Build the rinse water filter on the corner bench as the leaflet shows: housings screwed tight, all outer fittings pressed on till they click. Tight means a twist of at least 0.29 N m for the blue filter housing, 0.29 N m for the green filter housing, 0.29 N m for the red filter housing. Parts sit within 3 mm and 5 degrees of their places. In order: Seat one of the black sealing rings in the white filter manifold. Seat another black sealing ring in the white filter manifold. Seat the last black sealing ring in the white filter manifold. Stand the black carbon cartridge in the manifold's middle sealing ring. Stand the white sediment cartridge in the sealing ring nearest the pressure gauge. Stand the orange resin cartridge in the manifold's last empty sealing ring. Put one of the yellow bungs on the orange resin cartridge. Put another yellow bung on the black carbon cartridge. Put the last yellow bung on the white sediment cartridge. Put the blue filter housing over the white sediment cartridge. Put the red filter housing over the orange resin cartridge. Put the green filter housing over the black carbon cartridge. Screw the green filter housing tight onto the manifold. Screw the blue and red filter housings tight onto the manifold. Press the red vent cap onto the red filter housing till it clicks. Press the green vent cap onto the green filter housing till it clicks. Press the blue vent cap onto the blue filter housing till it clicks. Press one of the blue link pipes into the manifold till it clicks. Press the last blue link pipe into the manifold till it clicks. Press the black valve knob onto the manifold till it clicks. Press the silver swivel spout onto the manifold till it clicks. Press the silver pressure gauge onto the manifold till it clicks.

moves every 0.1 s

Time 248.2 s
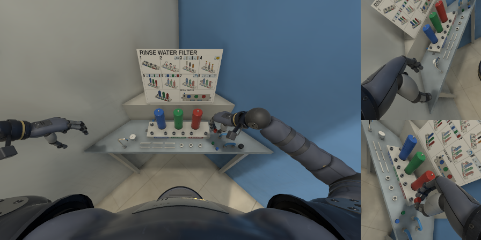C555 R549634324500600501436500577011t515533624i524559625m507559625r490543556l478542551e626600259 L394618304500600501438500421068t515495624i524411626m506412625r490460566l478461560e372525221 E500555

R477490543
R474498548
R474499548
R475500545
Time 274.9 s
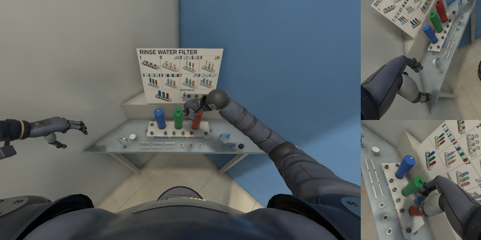C555 R517628340501600500436501577010t514534624i523560625m506558625r490542556l478542551e598609285 L394617304500600501438500421068t515495624i524411626m506412625r490460566l478461560e373525221 E500555

R448500522
R448499522501500501500
R449499522
R449500522
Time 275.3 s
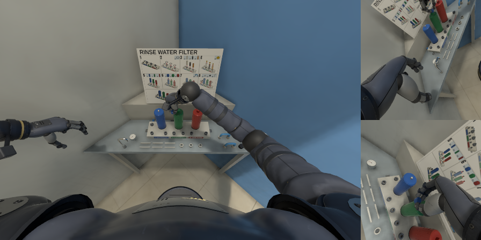C555 R492628351501600500436501577010t514534624i523560625m506558625r490542556l478542551e576608296 L394618304500600501438500421068t515495624i524411626m506412625r490460566l478461560e373525221 E500555

R451501521
R455501520
R468506514
R482509509
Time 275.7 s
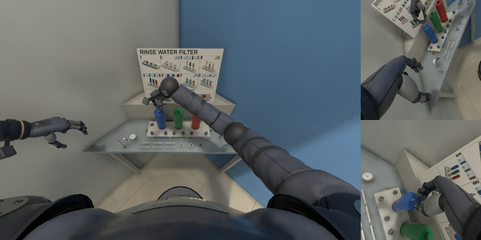C555 R475630358501600500436501577010t514534624i523560625m506558625r490542556l478542551e558604301 L394618304500600501438500421068t515495624i524411626m506412625r490460566l478461560e373525221 E500555

R494507504
hold
R502501500
hold
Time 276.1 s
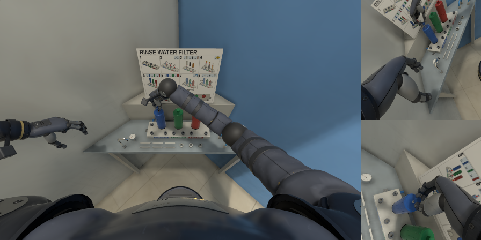C555 R473631359500600500436500577010t514534624i523560625m506558625r490542556l478542551e556604301 L394617304500600501438500421068t515495624i524411626m506412625r490460566l478461560e372525221 E500555

R500501500
R500503500
R500505500
R501507500
